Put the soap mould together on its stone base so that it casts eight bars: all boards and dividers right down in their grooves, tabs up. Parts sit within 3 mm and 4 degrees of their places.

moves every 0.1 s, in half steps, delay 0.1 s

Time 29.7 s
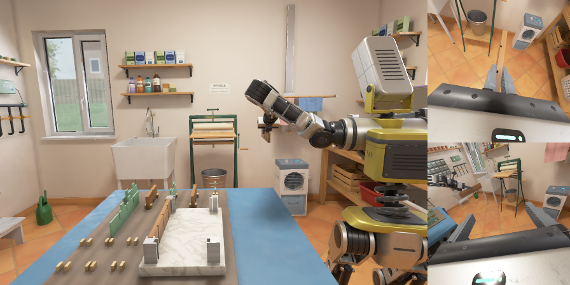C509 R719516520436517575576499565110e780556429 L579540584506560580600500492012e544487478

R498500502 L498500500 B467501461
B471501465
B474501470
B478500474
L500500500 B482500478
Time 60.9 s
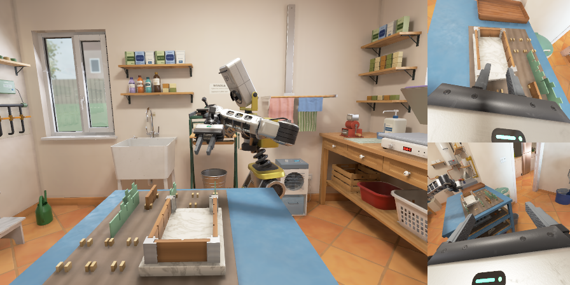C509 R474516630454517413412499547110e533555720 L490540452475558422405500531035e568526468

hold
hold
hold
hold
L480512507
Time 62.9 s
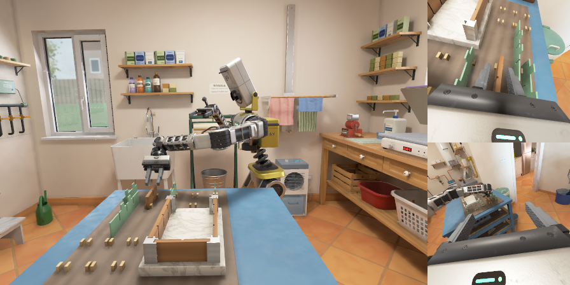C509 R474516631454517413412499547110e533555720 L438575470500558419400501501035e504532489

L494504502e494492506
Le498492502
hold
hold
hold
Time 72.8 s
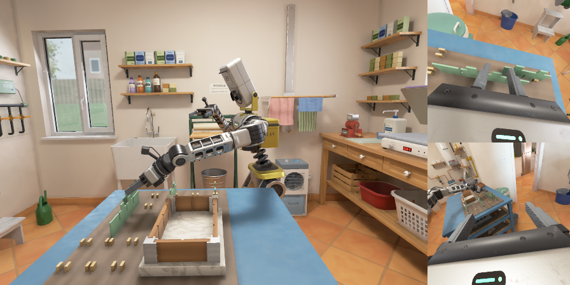C509 R474516631454517413412499547110e533555721 L423571447417556501501500600039e536527470

L498500500
hold
hold
hold
L492512500
L486524499502500500500
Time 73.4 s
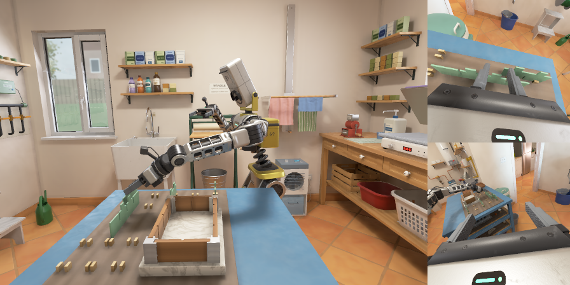C509 R474516631454517413412499547110e533555721 L423572447417556501501500600039e535527470

L488530499
L496528500
L500520500
L500514500
hold
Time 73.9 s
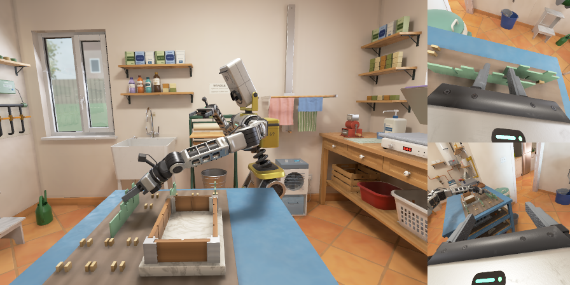C509 R474516631454517413412499547110e533555721 L421578447417556501501499600039e532530471

hold
hold
L500500500500500500462
L500502500
hold
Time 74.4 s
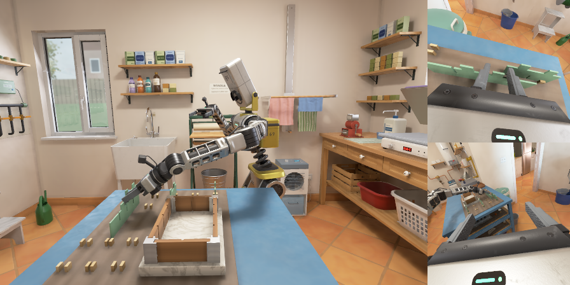C509 R474516631454517413412499547110e533555721 L421579447417556501501500600024e532530471

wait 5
L500502500
hold
L500504500
hold
hold
L500480500
L504456498
L519434489
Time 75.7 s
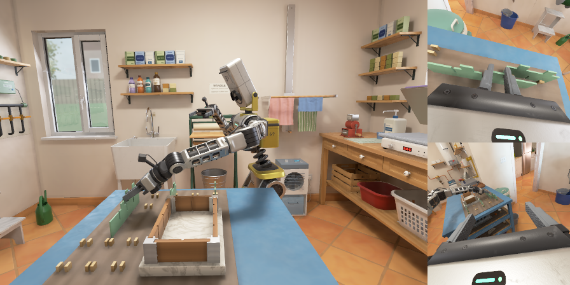C509 R474516631454517413412499547110e533555721 L421575447417556501501499600023e533528471

L539430478
L560436463
L577450456
L585464451
L587472451
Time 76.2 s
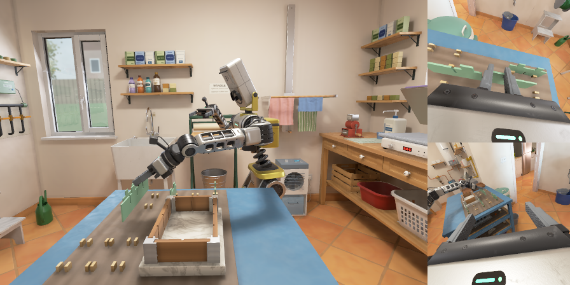C509 R474516631454517413412499547110e533555721 L438560438417556501501500600023e549526467

L587480449
L589484449500498500500
L591488447
L589492447
L585496451
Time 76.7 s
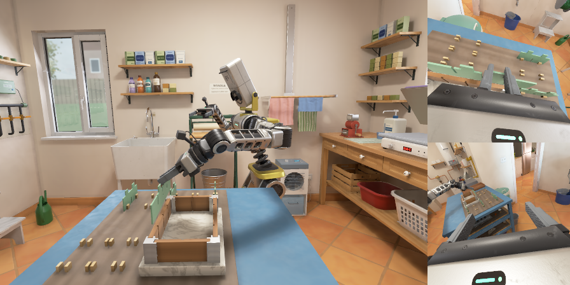C509 R474516631454517413412499547110e533555721 L462556424417556500500500600023e565530467

L579500454
L568506460
L552510469e516514505
L529512484
L510510495
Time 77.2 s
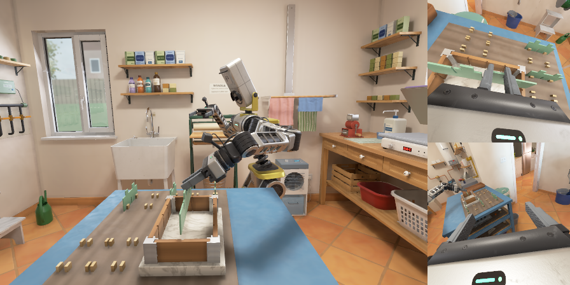C509 R474516631454517413412499547110e532555721 L478557414417556500500499600023e571533468

L500506500
L498504500
hold
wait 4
L500498500
hold
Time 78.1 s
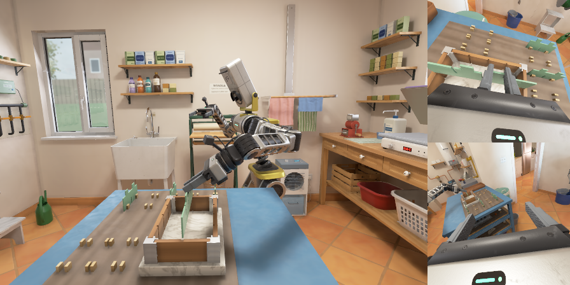C509 R474516631454517413412499547110e532555721 L478558414417556500500499600023e571532468

hold
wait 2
L500504502
L500506502
L500510500
L500510500
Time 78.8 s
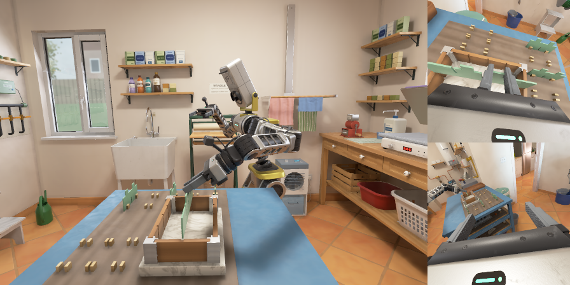C509 R474516631454517413412499547110e532555721 L478559415417556500500499600023e571533468

L500510500
L500510500
L500510500
L500510500
L500510500
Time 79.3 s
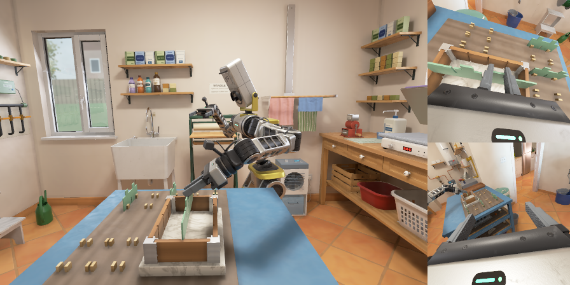C509 R474516631454517413412499547110e532555721 L478562415417556500500499600023e572533468

L500510500
L500512500
L500512500
L500510500
L500510500
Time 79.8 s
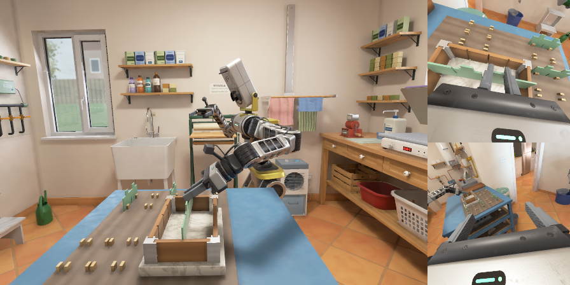C509 R474516631454517413412499547110e532555721 L478565415417556500500499600023e572533468

L500510500
L500510500
L500510500
L500510500
L500510500
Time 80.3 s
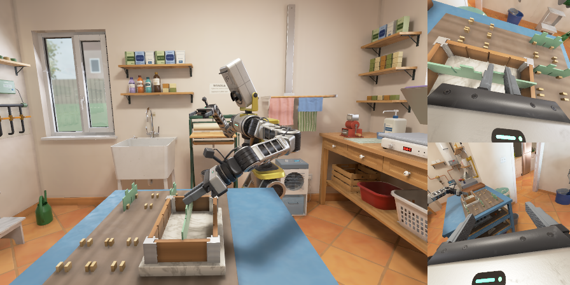C509 R474516631454517413412499547110e532555721 L478568415417556500500499600023e571533468

L500510500
L500510500
L500510500
L500510500
L500510500
